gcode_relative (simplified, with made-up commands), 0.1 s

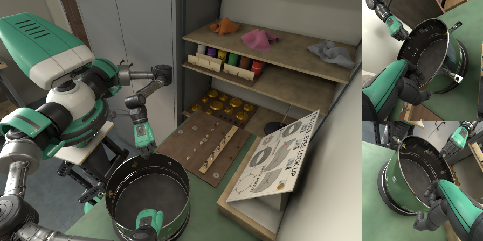R 504 -309 149, 12 6 -99, -47 88 -1, 24, tips 16 20 107, 16 74 108, 6 44 79, -10 40 66, -22 39 60. L 361 -40 169, 16 8 -98, -46 89 0, 17, tips 15 -24 124, 15 -69 125, 6 -44 74, -10 -40 66, -21 -40 59. Base. Camera 664 -486 833, -24 70 -68, 95 32 0

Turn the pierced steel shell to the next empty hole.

T1 G91 G1 X-2.6 Y6.3 Z9.9 A0.0 B0.0 C-1.0 S24.2
T1 M100 (middle) 0.0 -1.3 -4.6
T2 G91 G1 X0.0 Y5.2 Z9.4 A-0.1 B0.5 C0.5 S17.0
